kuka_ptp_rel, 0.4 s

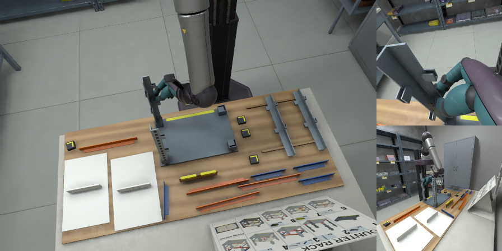R joints 36 78 16 82 -71 76 -128, 372 -352 194, -2 -77 -64, -99 12 -11, 0, tips 15 38 124, 24 50 126, 6 54 125, -10 42 57, -22 42 51. Torso joints 977. Base. Camera 935 -293 992, -47 4 -88, 19 98 -5

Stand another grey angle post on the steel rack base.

PTP_REL {A1 -0.47, A2 2.85, A3 -0.50, A4 -2.60, A5 0.16, A6 -0.37, A7 0.23}
